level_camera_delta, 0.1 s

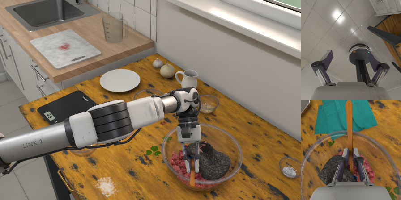R 135 751 614, 10 77 -63, -98 19 8, 12. L -876 688 1142, 0 100 0, 99 0 -12, 96. Camera 855, 0 62 79, 100 0 0

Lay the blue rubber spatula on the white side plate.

R500497499498499500488 L500500500500500500500
